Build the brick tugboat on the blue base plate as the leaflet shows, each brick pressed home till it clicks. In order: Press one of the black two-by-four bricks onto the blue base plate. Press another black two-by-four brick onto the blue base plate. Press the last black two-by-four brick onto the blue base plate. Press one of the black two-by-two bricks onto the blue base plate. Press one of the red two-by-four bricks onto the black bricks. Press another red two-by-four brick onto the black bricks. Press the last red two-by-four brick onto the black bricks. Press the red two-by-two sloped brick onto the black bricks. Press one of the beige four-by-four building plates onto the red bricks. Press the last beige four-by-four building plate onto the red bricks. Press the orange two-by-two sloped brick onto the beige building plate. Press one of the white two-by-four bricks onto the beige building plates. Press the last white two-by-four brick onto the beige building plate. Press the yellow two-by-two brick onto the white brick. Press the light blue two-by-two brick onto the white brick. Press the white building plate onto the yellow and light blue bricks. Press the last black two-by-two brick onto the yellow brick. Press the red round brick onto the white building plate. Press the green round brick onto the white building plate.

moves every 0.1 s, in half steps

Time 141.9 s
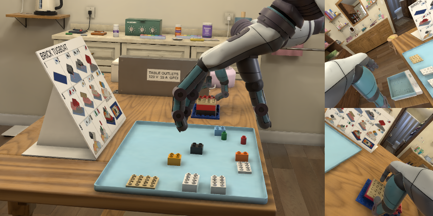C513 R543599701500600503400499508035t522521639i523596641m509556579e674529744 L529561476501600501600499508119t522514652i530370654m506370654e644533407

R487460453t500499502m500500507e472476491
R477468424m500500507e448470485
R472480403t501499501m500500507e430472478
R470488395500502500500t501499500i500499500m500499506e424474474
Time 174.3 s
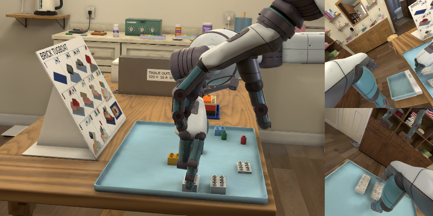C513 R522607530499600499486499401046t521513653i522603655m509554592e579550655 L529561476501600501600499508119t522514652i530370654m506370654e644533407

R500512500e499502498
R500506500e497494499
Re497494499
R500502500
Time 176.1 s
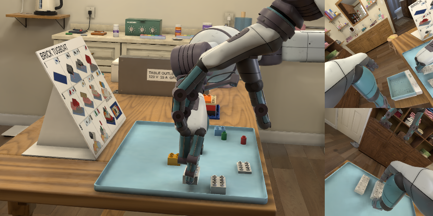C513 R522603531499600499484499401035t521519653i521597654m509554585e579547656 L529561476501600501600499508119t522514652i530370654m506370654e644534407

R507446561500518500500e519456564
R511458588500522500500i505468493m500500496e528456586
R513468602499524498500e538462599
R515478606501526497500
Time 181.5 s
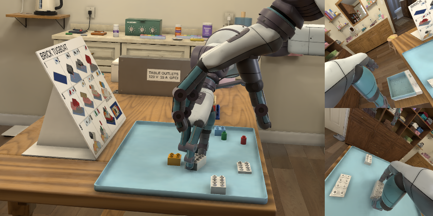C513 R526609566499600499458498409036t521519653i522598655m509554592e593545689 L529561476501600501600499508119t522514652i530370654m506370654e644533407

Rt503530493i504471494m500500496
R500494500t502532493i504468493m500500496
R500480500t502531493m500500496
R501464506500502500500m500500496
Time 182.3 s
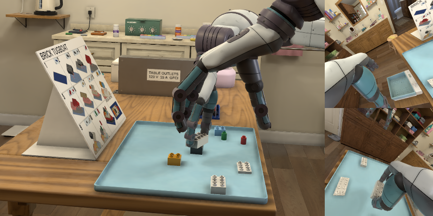C513 R527596575498600499450498414035t522520653i521598654m509554582e598536696 L529561476501600501600499508119t522514652i530370654m506370654e644533407

R512468605499526498500e563470576
R513476607500526500500m500501498e566480575
R512480605502526499500e566488568 L500500500
R514484604501526497500e568488565
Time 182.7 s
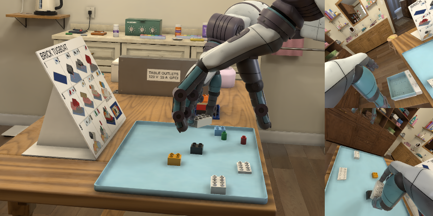C513 R530590598498600499433498426035t522520653i521598654m509555579e612532713 L529561476501600501600499508119t522514652i530370654m506370654e644533407

R512484605500526500500e571488561
R512486609502526499500e571494557
R514490609501524497500e570492551
R513490607500524500500
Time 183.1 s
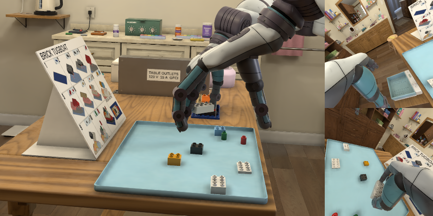C513 R533587621498600499420498440036t522520653i521598654m509555579e628530726 L529561476500600501600499508119t522514652i530370654m506370654e644533407

R511490608500526500500
R511492608502526499500e572498541
R513494607502526499500e570498535
R513494607502526499500e572504535
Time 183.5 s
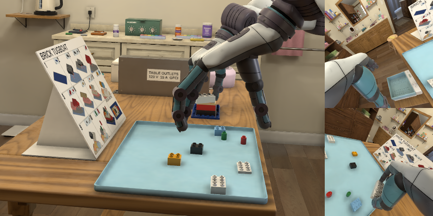C513 R536585645498600499410498457036t522520653i521598654m509555579e645530735 L529561476500600501600499508119t522514652i530370654m506370654e644533407

R513498607500526500500e569502529
R511496608500526500500
R514498609502526499500
R514500609502526499500
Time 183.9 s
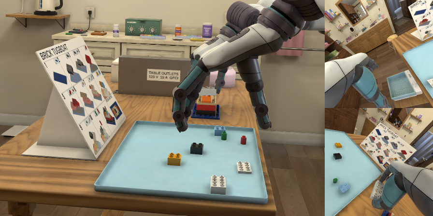C513 R539584669498600499403498475036t522520653i521598654m509555579e660532741 L529561476500600501600499508119t522514652i530370654m506370654e644533407

R511502608500526500500e556506516
R511504608500526500500e555502514
R513506607502526499500e553506513
R512508600502526499500e546506509
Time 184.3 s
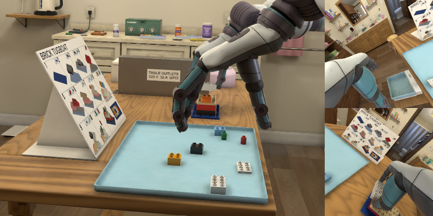C513 R541585692498600499400498495036t522520653i521598654m509555579e673533744 L529561476501600501600499508119t522514652i530370654m506370654e644533407

R511510588502522499500
R507514572501518502500
R507520548500514500500
R501516526502508499500
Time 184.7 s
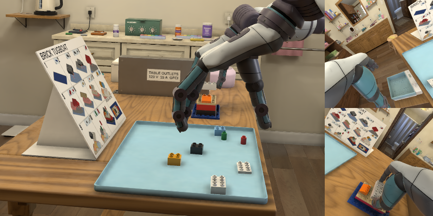C513 R544588708498600499400498509036t522520653i521598654m509555579e679535746 L529561476501600501600499508119t522514652i530370654m506370654e644533407

R501510511
hold
R500498500
hold
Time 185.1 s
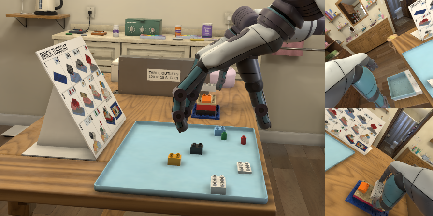C513 R544589710498600500401498510036t522520653i521598654m509555579e680536746 L529561476501600501600499508119t522514652i530370654m506370654e644533407

hold
R502512499
R502524499
R502528499
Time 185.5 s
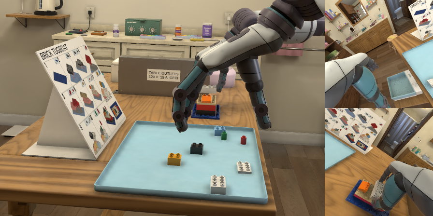C513 R544592710498600501401498510036t522520653i521598654m509555579e680537746 L529561476501600501600499508119t522514652i530370654m506370654e644533407

R502526499
R500518500
R500510500
R500506500
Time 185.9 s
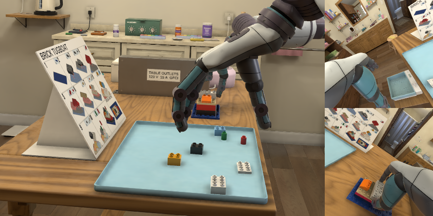C513 R544596709498600500401498510036t522520653i521598654m509555579e680538746 L529561476501600501600499508119t522514652i530370654m506370654e644533407

R500504500
hold
hold
R500510500
R500516500
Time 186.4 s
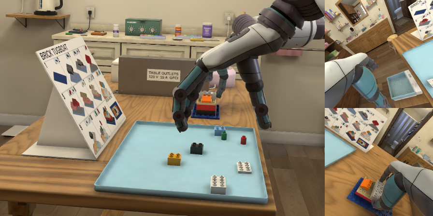C513 R544596709498600500401498510036t521520653i521597654m509555579e680538746 L529561476501600501600499508119t522514652i530370654m506370654e644533407

R500522500
R500528500500500500500
R500534500
R501538502500500500500
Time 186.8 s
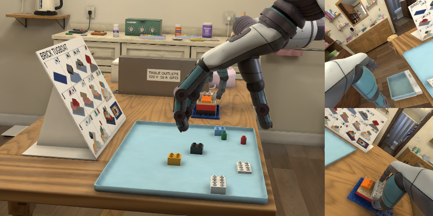C513 R544597709497600501401497511035t521520653i521597654m509555579e680539746 L530561476500600501600500508119t522514652i530370654m506370654e644532407

R498534501500500496500
R498532501499500489500e481496498
Re486494498
hold
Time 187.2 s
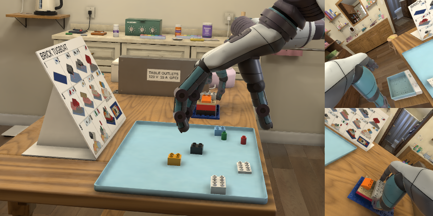C513 R544598709500600501401500511036t521520653i521597654m509555579e678538746 L530561476501600501600499508119t522514652i530370654m506370654e644534408

hold
hold
R501520502t502524496i503477496
R501512502t501508499i501492499
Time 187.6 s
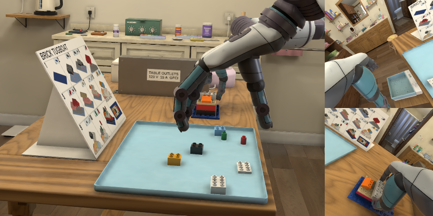C513 R544598709500600501401500511036t521520653i521597654m509555579e678537746 L530561476500600501600500508119t522514652i530370654m506370654e644533407

R501506502t500499500i500500501
R501502502i500501500
R501500502
R500496500t500499500
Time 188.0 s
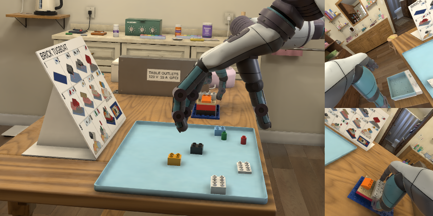C513 R544598709501600500401501511039t521517653i521599654m509555579e678537746 L529561476501600501600499508119t522514652i530370654m506370654e644533407

R500484500t500497500i500502500
R500470496500498500500t500493500i500506500m500499504
R500460478500492500500i500506500m500499508
R498458454500486500500t500497500i500503500m500498509
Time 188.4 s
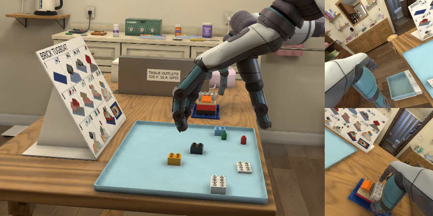C513 R544593708501600500400501508047t521512653i521604654m509554583e678536745 L529561476501600501600499508119t522514652i530370654m506370654e644533407

R496470427500480500500m500500508e473484495
R494482403500476500500i501499500m500501506e463482491
R495488392499474498500t501501500
R495492392499474498500
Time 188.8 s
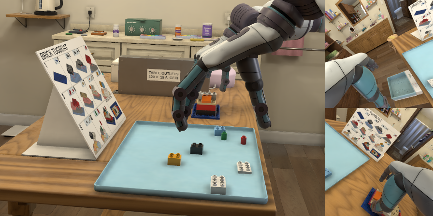C513 R543587688501600501400501491048t521511653i522604654m509554592e670533744 L529561476500600501600499508119t522514652i530370654m506370654e644532407

R496498393500474500500m500500501
R495498392498472501500e449492486
R495498392498472501500e446490484
R495498392498474501500e439490478
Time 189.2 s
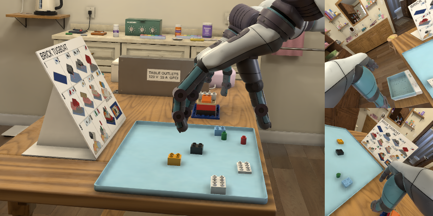C513 R542587665501600501404501471047t522512653i522604654m509554593e659532741 L529561476501600501600499508119t522514652i530370654m506370654e644534408

R495498392498474501500e438492476
R496500393498474501500e437496475
R496502393498474501500e432494468
R495504392498474501500e431496466
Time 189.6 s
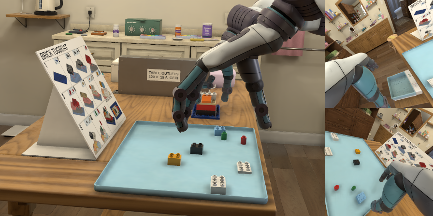C513 R541587641500600501412500452047t522512653i522604654m509554593e644530735 L529561476501600501600499508119t522514652i530370654m506370654e644533407

R495504392497472499500e429500463
R496506393499472498500e427498457
R495502392498474501500e427498453
R495504392498474501500e428502450
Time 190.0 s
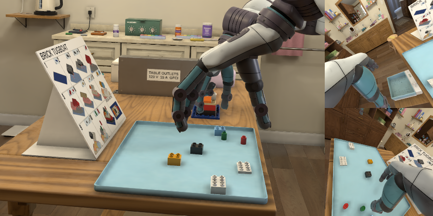C513 R540588617500600501424501435047t522512653i522604654m509554593e628529725 L529561476501600501600499508119t522514652i530370654m506370654e644533407

R496504393498474501500e427504444
R496506393498474501500e431504444
R496508393498474501500e431504438
R495508392498474501500e431508433
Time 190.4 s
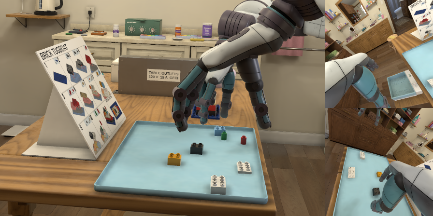C513 R539589593500600500438500421047t522512653i522604654m509554593e612530713 L529561476501600500600499508119t522514652i530370654m506370654e644533407

R495510392498474501500e434510432
R495508392498472501500
R496508393498472501500
R496512393498474501500e442518419
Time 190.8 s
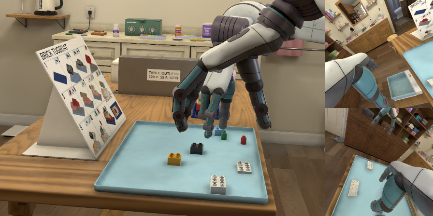C513 R538591569500600500456500410047t522512653i522604654m509554593e598533696 L529561476501600500600499508119t522514652i530370654m506370654e644533407

R494514394498474501500e445518416
R494514394498474501500e449520411
R496518393498474501500e454524407
R496518398499474503500
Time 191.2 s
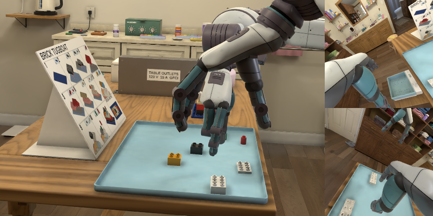C513 R536594546500600499475499403047t522512653i522604654m509554593e586537676 L529561476501600500600499508119t522514652i530370654m506370654e644533407

R497524410498478501500
R495526425498482501500
R498524448498486501500
R500522471498490501500e491512471
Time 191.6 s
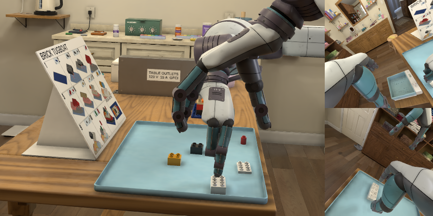C513 R536599529501600499489499401047t522512653i522604654m509554593e580544660 L529561476501600501600499508119t522514652i530370654m506370654e644533407

R499512489e495502489
Re498502496
R500500500501500502500
hold
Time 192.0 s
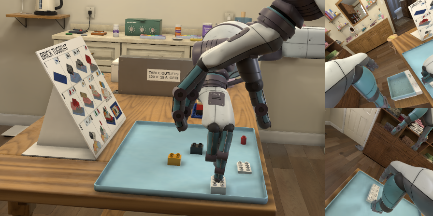C513 R535601528500600499491499400047t522512653i522604654m509554593e580544658 L529561476501600501600499508119t522514652i530370654m506370654e644533407

hold
R501514502
R504528503
R503532501
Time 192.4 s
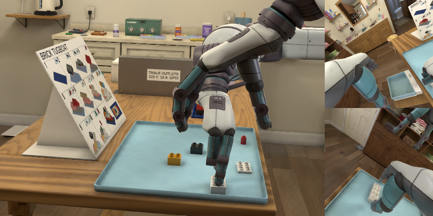C513 R536604528500600499491499400047t522512653i522604654m509554593e580546659 L529561476501600501600499508119t522514652i530370654m506370654e644533407

R500526500
R500518500
R500512500
hold
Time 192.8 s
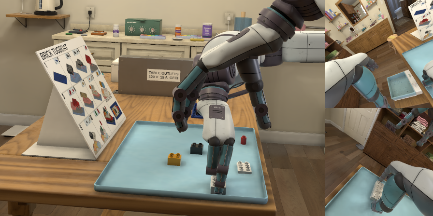C513 R536608528500600499491499400047t522512653i522604654m509554593e580549659 L529561476501600501600499508119t522514652i530370654m506370654e644533407

hold
hold
Rt500504500i500495500
Rt500506500i500494500
Ri500494500
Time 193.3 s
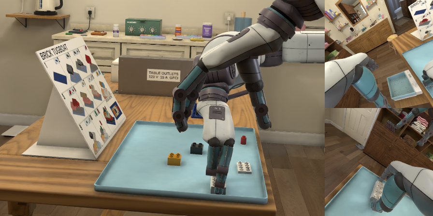C513 R536608528500600499491499400042t522515653i522600654m509554593e580549659 L529561476501600501600499508119t522514652i530370654m506370654e644533407

Rt500505500i500495500
Rt500500501i499500500
Rt501511499i501490499m500500498
Rt501523497i502478497m500499496
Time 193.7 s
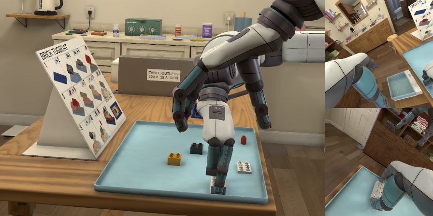C513 R536608528500600499491499400037t522518653i521597654m509554591e580549659 L529561476501600501600499508119t522514652i530370654m506370654e644533407

Rt502531494i504470495
R500494500m500500496
R500478500t502532493i505469493m500500496
R501460506500502500500m500500496e500470504
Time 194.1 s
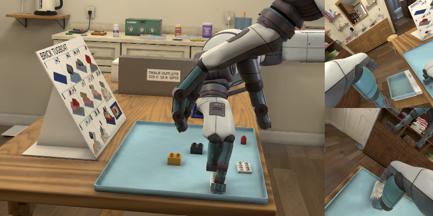C513 R536605528500600499491499400035t521519653i522596654m509554586e580548659 L529561476501600501600499508119t522514652i530370654m506370654e644533407

R500446520500506500500i504469493m500500496
R502446546500514500500
R505456575500520500500m500500496e524460575
R504464598500524500500e535462592
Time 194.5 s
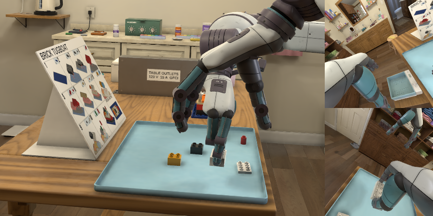C513 R537595540499600499479499402035t521519653i521596654m509554581e583539669 L529561476501600501600499508119t522514652i530370654m506370654e644533407

R505472604500526500500e543468595
R506478606499526498500m500501498e548472592
R506482606501524497500e551478589
R506486606501524497500e554482585
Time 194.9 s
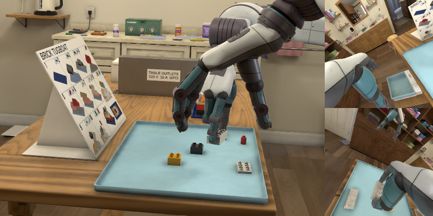C513 R538590564499600499461499408036t521519653i521596654m509555579e593533690 L529561476500600501600499508119t522514652i530370654m506370654e644533407

R503486605502526499500e556484582
R504486607500526500500e561486577
R504490607499524498500e564490574
R504488607502524499500e567486570
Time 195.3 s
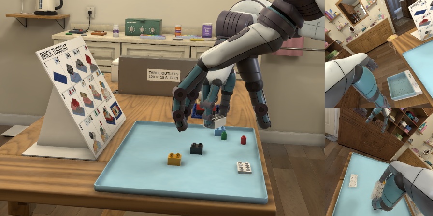C513 R539587587499600498444498417036t521519653i521596654m509555579e607530708 L529561476500600501600499508119t522514652i530370654m506370654e644533407

R506492606502526499500e566492564
R504490607502526499500e573490565
R504494607501524497500e573494561
R504492607500524500500e572498554
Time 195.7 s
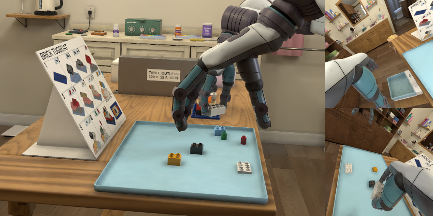C513 R540586611499600499429498430036t521519653i521596654m509555579e623529722 L529561476501600501600499508119t522514652i530370654m506370654e644533407

R505498608502526499500e573502552
R504492607502526499500e573502547
R504494607500526500500e573504543
R504496607500524500500e571504537
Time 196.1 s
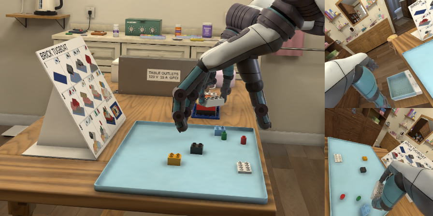C513 R541584634498600499416498445036t521519653i521596654m509555579e640530732 L529561476501600501600499508119t522514652i530370654m506370654e644533407

R504496607502524499500e569502534
R504498607502526499500e567504530
R504498607500526500500e568504527
R505498608500526500500e564506523
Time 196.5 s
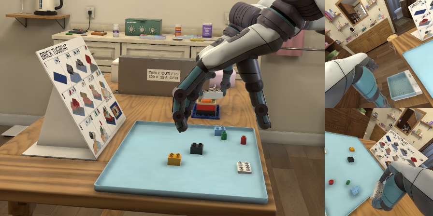C513 R542584658498600499408498462036t521519653i521596654m509555579e655531739 L529561476500600501600499508119t522514652i530370654m506370654e644533407

R505498608502526499500e560506520
R506500606502524499500e557506517
R504500607500524500500e559506516
R504504607500526500500e553508513
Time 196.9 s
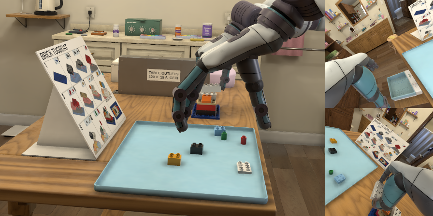C513 R543584682499600499402498480036t521519653i521596654m509555579e668533743 L529561476501600501600499508119t522514652i530370654m506370654e644533407

R504504607502526499500e547508511
R504504607502526499500e542506509
R504508607502526499500e541508507
R504510598500524500500e538508506
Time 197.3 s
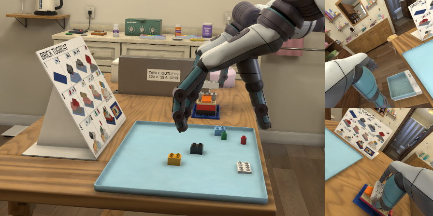C513 R544585705499600499400499500036t521519653i521596654m509555579e678535745 L529561476500600501600499508119t522514652i530370654m506370654e644534407

R504510584501520502500
R503514567503516501500
R501516544502512499500
R500514522
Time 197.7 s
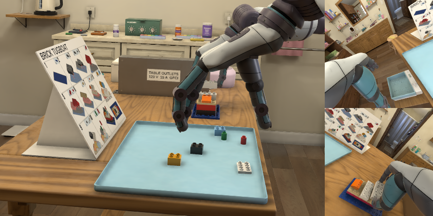C513 R545588717499600499401499511036t521519653i521596654m509555579e683536746 L529561476501600501600499508119t522514652i530370654m506370654e644533407

hold
R501502502503502501500
hold
R500500500500500500500
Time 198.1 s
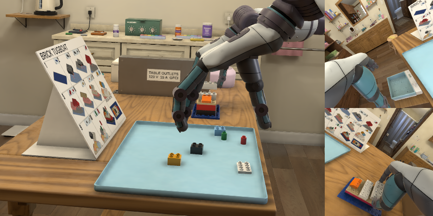C513 R545589718498600500401498512036t521519653i521596654m509555579e683536746 L529561476501600501600499508119t522514652i530370654m506370654e644533407

hold
R500504500
R500512500
R500520500
